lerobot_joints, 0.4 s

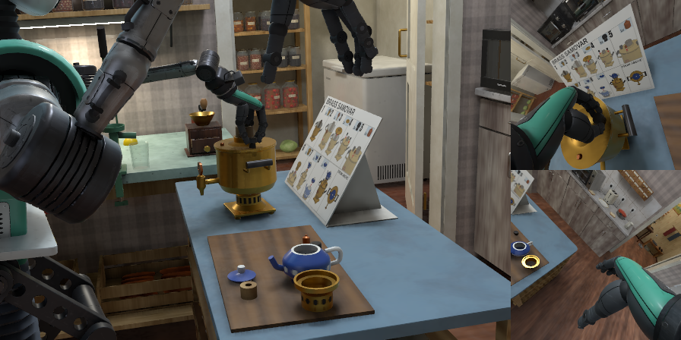R joints 0 82 57 106 89 -104 10, 366 -470 468, 1 0 -100, 100 1 1, 96, tips 15 -12 123, 21 106 124, 4 106 125, -13 107 122, -28 104 102. L joints 79 56 -70 95 53 -72 51, 608 282 218, 1 0 -100, -98 -20 -1, 16, tips 15 -31 124, 24 -62 125, 6 -62 125, -10 -41 57, -22 -41 51. Torso joints 263. Base. Camera -4 -1128 546, 39 88 -26, 91 -41 -5
{"right_j1.pos": -0.3, "right_j2.pos": 82.3, "right_j3.pos": 56.8, "right_j4.pos": 106.4, "right_j5.pos": 88.7, "right_j6.pos": -103.9, "right_j7.pos": 10.0, "right_grip.pos": 100, "right_thumb_x.pos": 14.9, "right_thumb_y.pos": -12.0, "right_thumb_z.pos": 123.1, "right_index_x.pos": 21.1, "right_index_y.pos": 105.6, "right_index_z.pos": 124.2, "right_middle_x.pos": 3.9, "right_middle_y.pos": 106.3, "right_middle_z.pos": 125.3, "right_ring_x.pos": -12.5, "right_ring_y.pos": 106.7, "right_ring_z.pos": 121.6, "right_little_x.pos": -28.2, "right_little_y.pos": 104.4, "right_little_z.pos": 102.2, "left_j1.pos": 79.0, "left_j2.pos": 56.0, "left_j3.pos": -69.7, "left_j4.pos": 94.7, "left_j5.pos": 52.8, "left_j6.pos": -71.8, "left_j7.pos": 51.0, "left_grip.pos": 17, "left_thumb_x.pos": 14.9, "left_thumb_y.pos": -30.7, "left_thumb_z.pos": 124.0, "left_index_x.pos": 23.6, "left_index_y.pos": -62.3, "left_index_z.pos": 125.2, "left_middle_x.pos": 6.1, "left_middle_y.pos": -62.0, "left_middle_z.pos": 125.1, "left_ring_x.pos": -10.2, "left_ring_y.pos": -41.5, "left_ring_z.pos": 56.5, "left_little_x.pos": -21.7, "left_little_y.pos": -41.4, "left_little_z.pos": 51.5, "t1.pos": 263.1, "forward.pos": 0.0, "left.pos": 0.0, "turn_left.pos": 0.0}

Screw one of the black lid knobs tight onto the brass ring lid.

{"right_j1.pos": -0.3, "right_j2.pos": 82.5, "right_j3.pos": 56.7, "right_j4.pos": 106.3, "right_j5.pos": 88.7, "right_j6.pos": -103.8, "right_j7.pos": 10.0, "right_grip.pos": 100, "right_thumb_x.pos": 14.9, "right_thumb_y.pos": -12.0, "right_thumb_z.pos": 123.1, "right_index_x.pos": 21.1, "right_index_y.pos": 105.6, "right_index_z.pos": 124.3, "right_middle_x.pos": 3.9, "right_middle_y.pos": 106.3, "right_middle_z.pos": 125.3, "right_ring_x.pos": -12.6, "right_ring_y.pos": 106.7, "right_ring_z.pos": 121.6, "right_little_x.pos": -28.2, "right_little_y.pos": 104.3, "right_little_z.pos": 102.2, "left_j1.pos": 78.5, "left_j2.pos": 56.5, "left_j3.pos": -69.3, "left_j4.pos": 93.7, "left_j5.pos": 55.6, "left_j6.pos": -68.8, "left_j7.pos": 44.7, "left_grip.pos": 2, "left_thumb_x.pos": 17.0, "left_thumb_y.pos": -48.8, "left_thumb_z.pos": 118.4, "left_index_x.pos": 22.6, "left_index_y.pos": -52.7, "left_index_z.pos": 122.7, "left_middle_x.pos": 6.1, "left_middle_y.pos": -53.0, "left_middle_z.pos": 122.1, "left_ring_x.pos": -10.2, "left_ring_y.pos": -43.4, "left_ring_z.pos": 55.6, "left_little_x.pos": -21.0, "left_little_y.pos": -40.6, "left_little_z.pos": 52.1, "t1.pos": 263.0, "forward.pos": 0.0, "left.pos": 0.1, "turn_left.pos": 0.0}
